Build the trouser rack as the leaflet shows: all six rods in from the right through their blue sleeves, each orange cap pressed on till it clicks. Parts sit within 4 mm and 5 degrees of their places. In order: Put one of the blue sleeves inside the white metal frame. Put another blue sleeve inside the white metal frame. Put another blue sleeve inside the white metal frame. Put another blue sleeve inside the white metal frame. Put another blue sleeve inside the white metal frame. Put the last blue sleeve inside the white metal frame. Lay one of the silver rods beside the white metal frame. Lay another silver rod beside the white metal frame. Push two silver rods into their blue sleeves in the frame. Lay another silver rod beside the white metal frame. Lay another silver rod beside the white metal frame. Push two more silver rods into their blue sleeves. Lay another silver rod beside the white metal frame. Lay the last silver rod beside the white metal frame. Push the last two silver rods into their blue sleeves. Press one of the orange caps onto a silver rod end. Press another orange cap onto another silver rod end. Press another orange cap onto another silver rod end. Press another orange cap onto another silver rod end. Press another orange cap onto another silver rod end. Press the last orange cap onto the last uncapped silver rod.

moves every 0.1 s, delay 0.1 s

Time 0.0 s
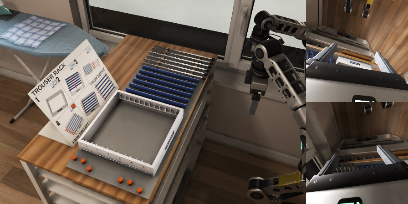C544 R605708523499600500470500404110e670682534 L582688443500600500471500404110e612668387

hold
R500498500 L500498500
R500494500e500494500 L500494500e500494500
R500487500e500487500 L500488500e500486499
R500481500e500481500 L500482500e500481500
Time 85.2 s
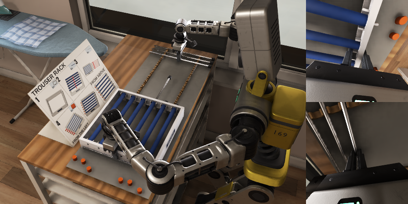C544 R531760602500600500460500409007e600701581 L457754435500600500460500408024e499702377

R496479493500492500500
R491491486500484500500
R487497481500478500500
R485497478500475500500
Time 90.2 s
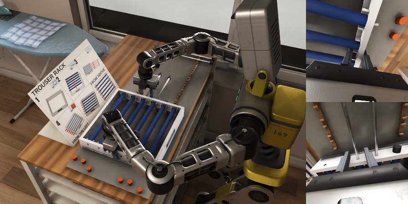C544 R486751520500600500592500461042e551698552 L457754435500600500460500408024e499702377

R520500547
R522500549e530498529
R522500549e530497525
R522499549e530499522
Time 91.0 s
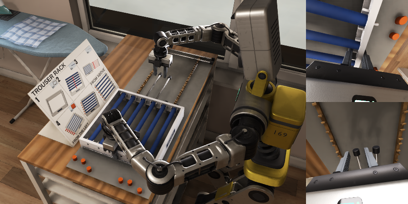C544 R504751560500600499592500461042e576698573 L457754435500600500460500408024e499702377

R519501499
R507501484
R494500475
R485500465
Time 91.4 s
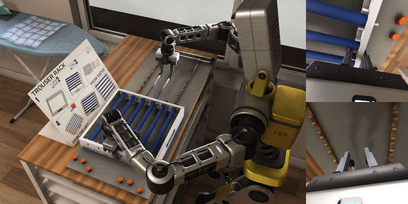C544 R512752562500600500592500461042e582698576 L457754435500600500460500408024e499702377

R481500457
R479500453e468497483
R478500452
R478500452
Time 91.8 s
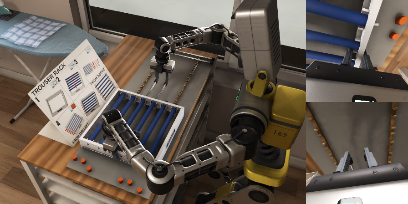C544 R504752544500600500592500461042e571698570 L457754435500600500460500408024e499702377

R480500454
R484500463
R488500473
R490500479
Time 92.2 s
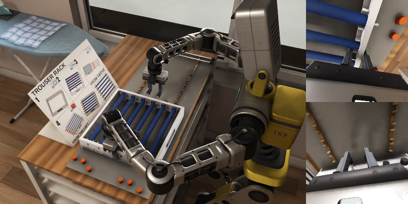C544 R495752524500600500592500460042e557698558 L457754435500600500460500408024e499702377

R492500482
R496500489
hold
hold
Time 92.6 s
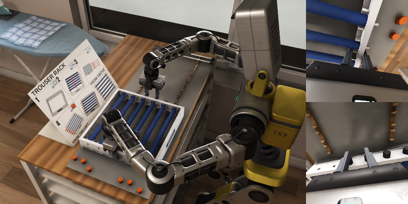C544 R492752518500600500592500460042e554699555 L457754435500600500460500408024e499702377

R503488508500500500500e505491506 Le500500500
R508479519500502500500e512486513
R515483533500510500500
R519494542500518500500
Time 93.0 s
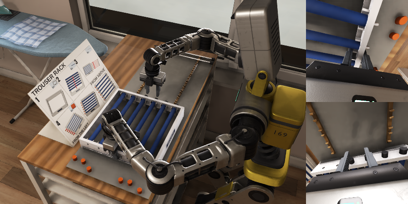C544 R495746523500600500590500457042e559695560 L457754435500600500460500408024e499702377

R521500546499522500500
R522502546499524500480
R522503546500524499500
R521503546501524499500e529499517
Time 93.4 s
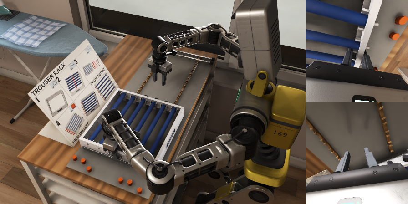C544 R504746543499600499571500429025e573696571 L457754435500600500460500408024e499702377

R521504547500524500500e531497516
R521503547500524500500
R522503546500524500500
R522503546500524500500
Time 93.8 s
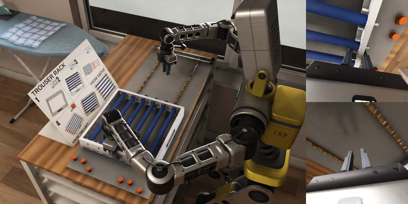C544 R512748561500600500545500411022e583696576 L457754435500600500460500408024e499702377

R521503546500524500500
R521503546500523499500
R521503546501523499500
R521504546501524500500
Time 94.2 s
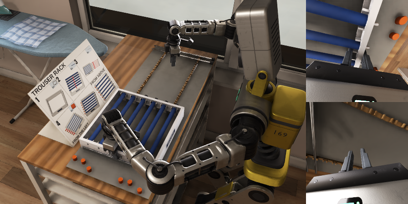C544 R522749584500600499505499400022e595697580 L457754435500600500460500408024e499702377

R522504546500524500500e515499503
R521503546500523500500e510498503
R518502539501520500500e506500501
R514502529501515500500e503501501
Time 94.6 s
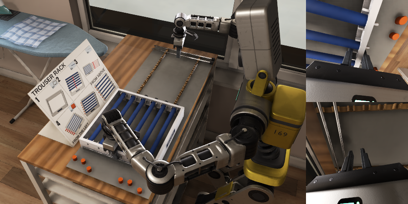C544 R530751602500600499474499404022e600697581 L457754435500600500460500408024e499702377

R508500516500509500500e501500501
R502500506e500500500
Re499500500
hold
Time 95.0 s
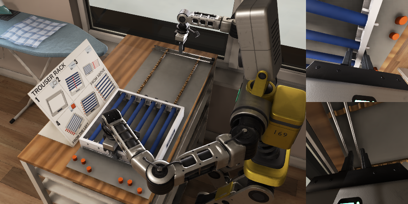C544 R534751611500600499459499409022e600698581 L457754435500600500460500408024e499702377

R500501499
R500509499
R501517500
R500520500
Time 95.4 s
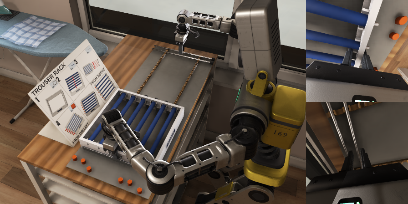C544 R534754610500600500460500409022e600699581 L457754435500600500460500408024e499702377

R500518500
R500510500
R500503500
hold
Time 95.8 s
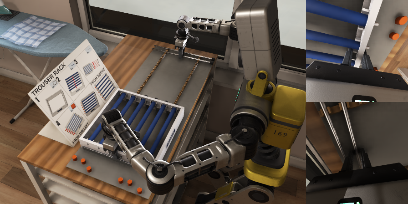C544 R534760610500600500460500409022e600700581 L457754435500600500460500408024e499702377

R500500500500500500478
hold
hold
hold
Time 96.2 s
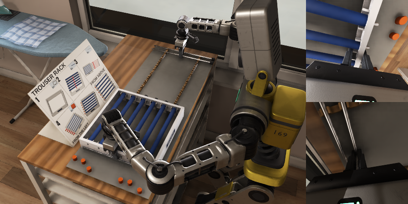C544 R534760610500600500460500408007e600701581 L457754435500600500460500408024e499702377

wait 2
R500487500
R499476499500499500500
R493479492500492500500
R485490485500484500500
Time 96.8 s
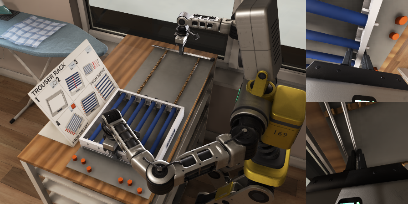C544 R533753609500600500464499407007e600699581 L457754435500600500460500408024e499702377

R479496479501478500500
R477497476500475500500e483496497 Le500501500
R476498475500474500500
R475499475500474500500
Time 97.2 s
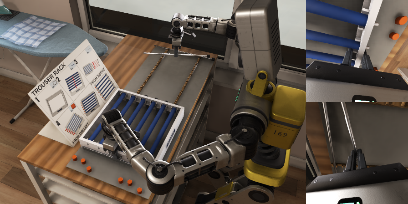C544 R525751601500600500495500400007e595698580 L457754435500600500460500408024e499702377

R475500475500474500500
R476500475500474500500
R476500475500474500500
R476500476500474500500
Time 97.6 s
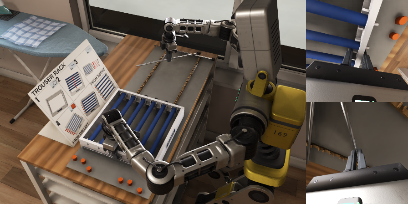C544 R513751588500600500539500408007e584698577 L457754435500600500460500408024e499703377

R476500476500474500500
R476500475500474500500e477497490
R476500475500474500500
R476499476500474501500
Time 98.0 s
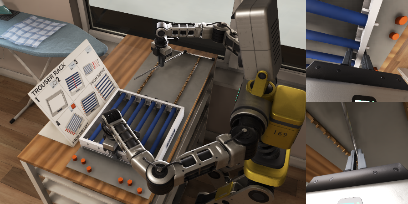C544 R503751578500600500569500427007e576698573 L457754435500600500460500408024e499702377

R476500476500475501500
R477500476500476500500
R482500476500484500500
R487499479500493500500
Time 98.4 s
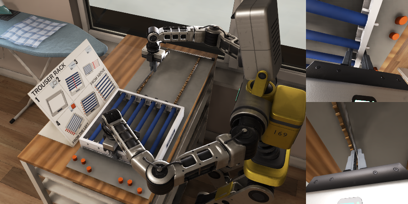C544 R493751566500600500591500458007e565698566 L457754435500600500460500408024e499702377

R493499488
R498500496
hold
hold
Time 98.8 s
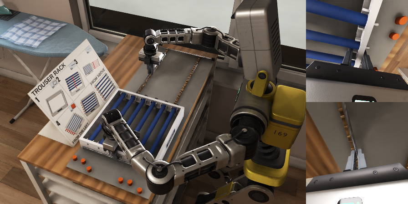C544 R491751563500600500592500460007e563698564 L457754435500600500460500408024e499702377

hold
R499499498
R499499496
R498500495
R498500496
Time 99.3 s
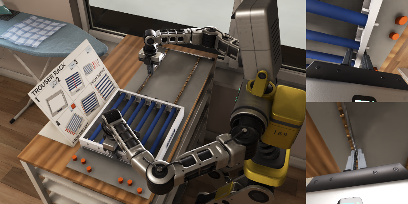C544 R491751562500600500592500460007e562698564 L457754435500600500460500408024e499702377

R498500496
R498500496
R499500497
hold
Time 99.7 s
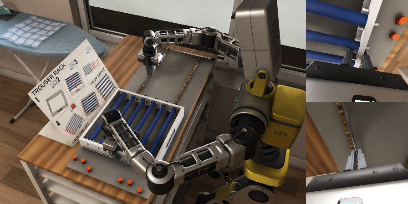C544 R490751560500600500592500460007e562698563 L457754435500600500460500408024e499702377

hold
hold
R497500493
R492500483e492497493
R487499472e486497487
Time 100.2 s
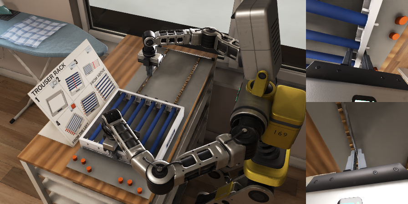C544 R489752558500600499592500460007e560698562 L457754435500600500460500408024e499702377

R484499464e483499483
R482500458e480500478
R481500457e479500475
R480500456e478500471
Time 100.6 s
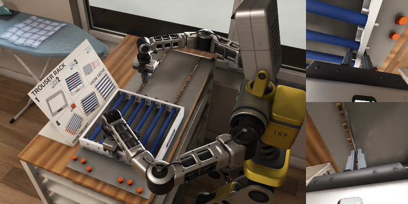C544 R483751544500600500592500460007e554697555 L457754435500600500460500408024e499703377

R481500457e479500468
R484500464e482500471
R488500473500499501515e488500478
R493500485e494500488
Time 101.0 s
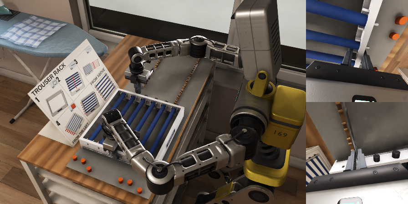C544 R475751526501600500592499460007e545697542 L457754435500600500460500408024e499703377

R498500495500500500500e498499494
R500500500
hold
hold
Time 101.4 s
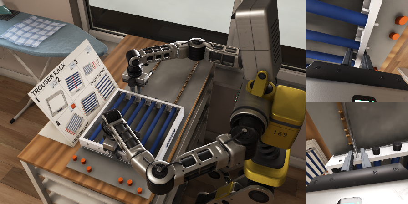C544 R473751522500600500592500460022e543697538 L457754435500600500460500408024e499703377

R503487508
R509476518500502500500
R518480530500509500500
R525493538500516500500
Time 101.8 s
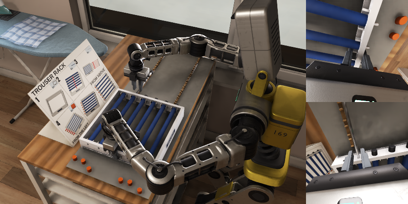C544 R476745527500600500591500458022e545695542 L457754435500600500460500408024e499703377

R529500543500520500500
R530503543500521500500e531500537
R530504543500522499500e532499532
R530503543500522499500e532500528
